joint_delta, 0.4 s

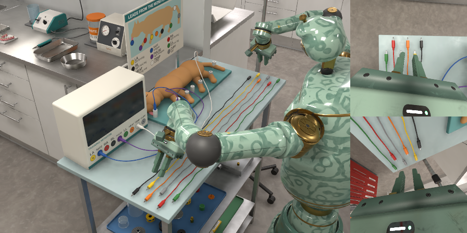R joints 134 65 -127 114 -139 118 -75, 446 -429 125, 7 -43 -90, 98 -15 14, 21. L joints 124 60 -126 116 -148 118 -89, 454 415 84, 9 54 -84, 98 -21 -3, 21. Torso joints 310. Base. Camera -141 1184 1003, 46 -67 -58, -83 -55 -2

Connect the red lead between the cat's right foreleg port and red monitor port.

R463481417567415513494500 L515575456517458540541500 B500500500
